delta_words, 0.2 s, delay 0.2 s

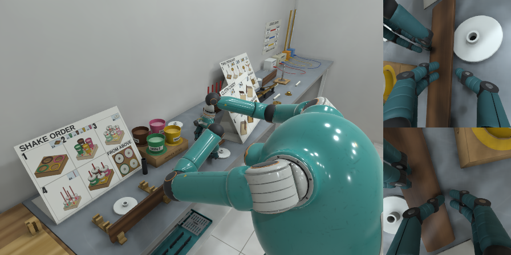R 51 696 1119, -21 97 -9, -64 -7 77, 8, tips 0 -13 145, 12 12 146, -12 13 147. L 73 691 1025, -9 81 58, 70 47 -53, 30, tips 0 24 146, 12 -23 147, -12 -23 147. Base. Camera 722, 0 48 88, 100 0 0

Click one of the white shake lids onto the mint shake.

R down 2 tipaway 0 open 3t500497501i500500501m500500500 L left 7 down 3 away 5 close 1t500500500i500500500m500500500 B500500500
